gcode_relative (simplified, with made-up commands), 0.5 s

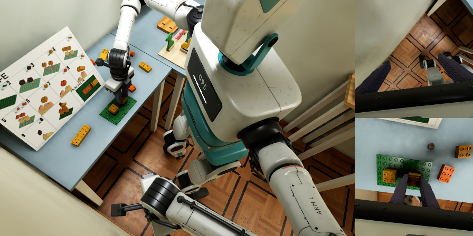R 337 -260 47, 0 0 -100, -76 -64 0, 30. L 355 261 235, 0 0 -100, 0 -100 0, 128. Base. Camera 412 307 927, -29 -40 -87, -93 33 16

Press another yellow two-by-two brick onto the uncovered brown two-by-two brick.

T1 G91 G1 X-0.1 Y0.2 Z-9.9 A0.0 B0.0 C0.0 S20.5
